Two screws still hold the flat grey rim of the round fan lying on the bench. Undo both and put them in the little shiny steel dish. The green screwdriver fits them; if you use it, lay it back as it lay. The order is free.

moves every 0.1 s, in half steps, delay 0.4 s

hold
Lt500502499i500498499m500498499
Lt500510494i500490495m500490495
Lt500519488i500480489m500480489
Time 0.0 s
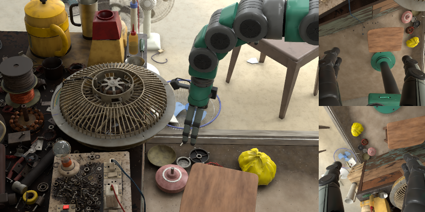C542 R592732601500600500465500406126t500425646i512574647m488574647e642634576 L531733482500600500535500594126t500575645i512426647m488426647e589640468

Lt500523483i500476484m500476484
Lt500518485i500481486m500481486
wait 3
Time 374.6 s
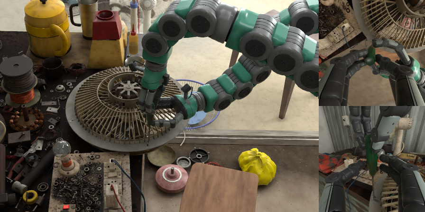C542 R500750503413497451451497587031t500475646i512524647m488524647e595701549 L499738503494600497551505586011t500514644i512484646m488487646e563664485

Lt500477488i500521490m500517492
R505500503 Lt500474486i500523489m500519491
R514500508
R525500516t500505500i500494500m500495500
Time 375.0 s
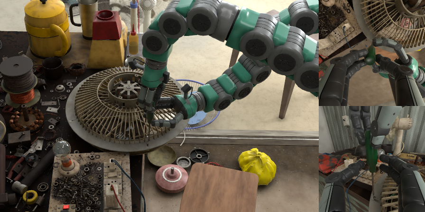C542 R500750503413497451451497587031t500475646i512524647m488524647e595701549 L499737503494600497551505586012t500514645i512484646m488487646e563663485

R541500525502498500500
R546502526512500500500t500505500i500494500m500495500 L501496496
R538504519533500500500t500503499i500497499m500498499e527452503 L504490487
R523502506559500499500t500507498i500494498m500494498e528430474 L507484474500504500500
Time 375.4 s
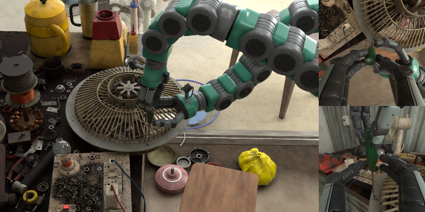C542 R502750505413497451451497587029t500476646i512523647m488523647e597700551 L499737503494600498551505586011t500514645i512484646m488487646e563663485

R512508498581496497500t500501500i500498500m500499500e529416448 L510476457500512500500
R504512491595492494500t500504499i500496499m500497499 L511474437498534500500
R500510492598486492500t500498501i500502501m500501501 L507480419496564499500t500476488i500522490m500518492
R500512490596482490500 L501488410493584497500
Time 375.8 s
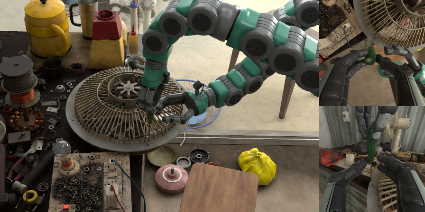C542 R509751509413505451451484586019t500481645i512517647m488518646e602691552 L500736501494600498552505586011t500514645i512484646m488487646e564661483

R500508490588480490500 L498492413493588497500t500475487i500523489m500519491
R502508489577478488500i500501500 L497494421493586497500
R499504494557482489500 L499496441495566497500
R497500496535488493500 L499496464496542499500
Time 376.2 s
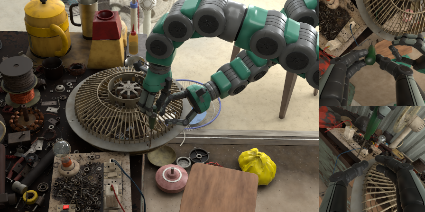C542 R511755508417538459444438555015t500484645i512515646m488516646e607677537 L501731488493600498576507565011t500514645i512484646m488487646e567655473

R499502496524492496500 L499496476498526500500t500476488i500522490m500518492
R499502496520492496500 L498498480498522500500t500482492i500517493m500513494
R498498498520494496500 L498498480498522498500
R496496499518494497500 L498498480498524498500
